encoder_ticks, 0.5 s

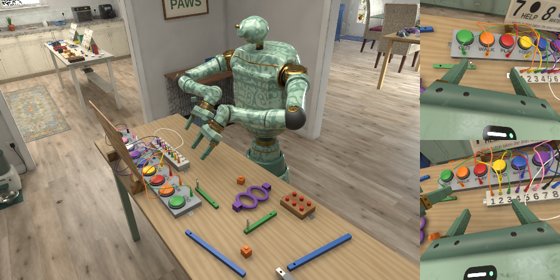R joints 85 18 -92 115 68 -111 127, 506 -7 178, 70 7 -71, 10 -99 0, 92. L joints 84 44 -89 112 58 -77 91, 582 155 167, 69 -12 -71, -18 -98 0, 93. Torso joints 321. Base. Camera 1111 1065 836, -47 -72 -50, -82 58 -6
3017,2254,1006,3354,2822,787,3489,92,3005,2547,1036,3322,2713,1172,3079,93,321,0,0,2048

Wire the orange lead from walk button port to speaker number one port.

3067,2242,1023,3441,2957,658,3612,110,3046,2580,1053,3431,2794,1070,3140,110,321,0,0,2048
